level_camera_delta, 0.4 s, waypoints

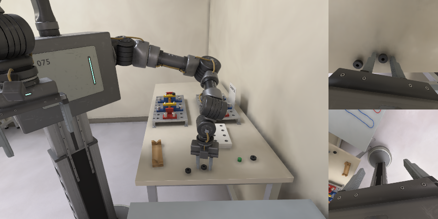R -283 221 352, 0 100 0, -71 0 -70, 110. L 139 596 644, 0 100 0, 97 0 -26, 40. Camera 611, -3 43 90, 100 6 0

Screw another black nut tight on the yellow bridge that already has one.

R500500500 L499500500500500500460
